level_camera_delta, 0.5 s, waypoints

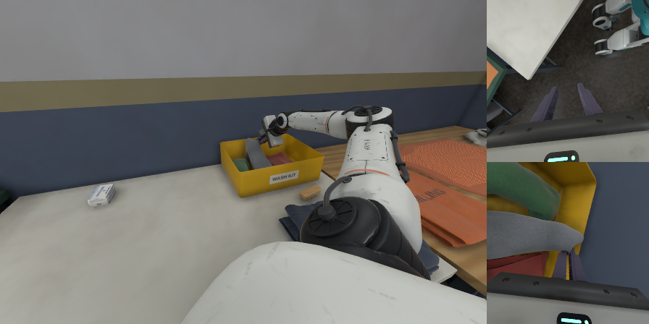R 75 344 839, -34 63 70, -27 -78 56, 6. L -398 239 -258, -10 98 15, 91 15 -40, 51. Base. Head -66 29. Camera 460, 0 48 88, 100 0 0

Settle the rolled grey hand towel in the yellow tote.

R511510488499495500498 L500500500 B500500500
